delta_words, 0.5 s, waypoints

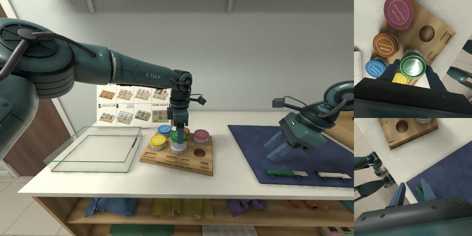R 299 283 289, -32 93 15, 39 -2 92, 40. L 9 297 393, 0 100 0, 7 0 -100, 68. Base. Camera 400, 0 49 87, 100 0 0

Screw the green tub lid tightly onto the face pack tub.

R right 86 down 46 near 10 tipnear 5 ccw 20 tipright 21 L right 0 tipaway 0 close 10 B500500500
